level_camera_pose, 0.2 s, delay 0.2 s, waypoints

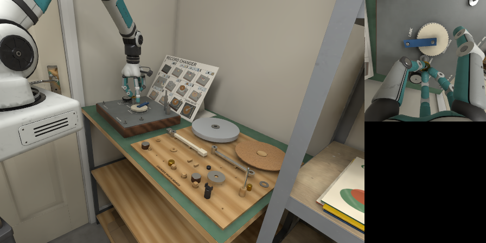R -213 320 995, 0 100 0, -99 0 -11, 13, tips 0 -14 144, 89 -29 145, 8 12 145, -9 12 145, -89 -29 146. Base. Camera 436, 3 41 91, 100 -8 0
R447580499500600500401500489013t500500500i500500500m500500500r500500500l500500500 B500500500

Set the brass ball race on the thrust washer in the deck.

R447582499500600500400500490000t500504497m497496498r503497498
